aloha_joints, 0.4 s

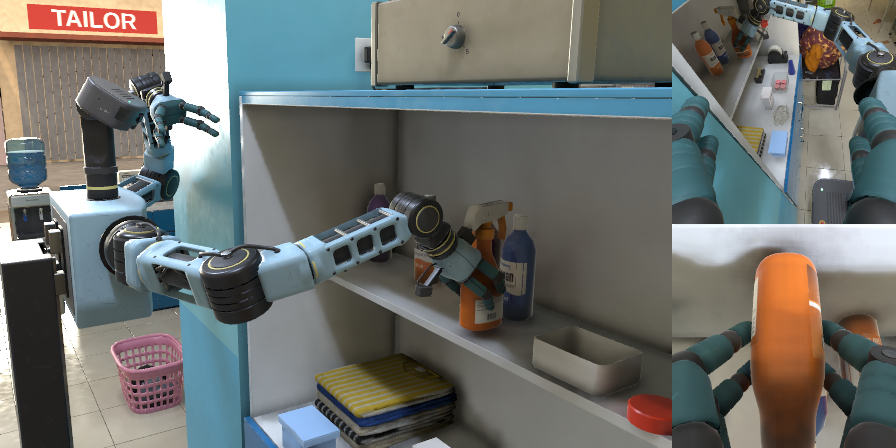R joints 89 80 -72 76 -91 62 85, 594 -550 78, 71 1 -71, -1 100 0, 44, tips 19 -28 130, 19 32 131, -19 31 131, -19 -27 131. L joints 94 44 -19 122 -58 84 -79, 260 65 343, 18 -88 -44, -98 -12 -14, 112, tips 19 66 131, 19 -66 131, -19 -66 131, -19 66 131. Torso joints 935. Camera -166 -1337 426, 49 85 -21, 86 -50 0
[1.640, 0.767, -0.327, 2.125, -1.008, 1.465, -1.372, 1.00, 0.019, 0.066, 0.131, 0.019, -0.066, 0.131, -0.019, -0.066, 0.131, -0.019, 0.066, 0.131, 1.555, 1.393, -1.255, 1.335, -1.581, 1.078, 1.480, 0.39, 0.019, -0.028, 0.130, 0.019, 0.032, 0.131, -0.019, 0.031, 0.131, -0.019, -0.027, 0.131, 0.935]

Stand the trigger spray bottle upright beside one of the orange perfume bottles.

[1.639, 0.769, -0.324, 2.127, -1.006, 1.465, -1.372, 1.00, 0.019, 0.066, 0.131, 0.019, -0.066, 0.131, -0.019, -0.066, 0.131, -0.019, 0.066, 0.131, 1.560, 1.404, -1.251, 1.357, -1.585, 1.086, 1.494, 0.26, 0.019, -0.008, 0.124, 0.019, -0.001, 0.119, -0.019, -0.002, 0.119, -0.019, 0.005, 0.118, 0.935]
